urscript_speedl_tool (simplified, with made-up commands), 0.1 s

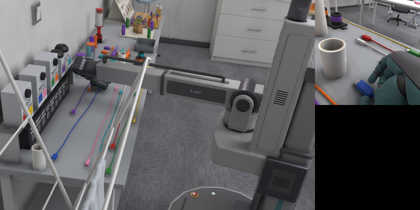R -216 866 1733, -12 87 49, 97 -1 25, 10, tips 17 27 104, 18 68 105, 6 36 87, -8 31 78, -18 32 71. Base. Camera 874, 5 48 88, 99 -10 0

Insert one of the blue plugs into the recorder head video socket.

speedl(in_tool([-0.009, 0.004, 0.030, 0.00, 0.00, 0.00]), a=5)
rq_move(227)
set_thumb([0.000, 0.000, 0.000])
set_index([0.000, 0.000, 0.000])
set_middle([0.000, 0.000, 0.000])
set_ring([0.000, 0.000, 0.000])
set_little([0.000, 0.000, 0.000])
set_base([0.000, 0.000, 0.00])
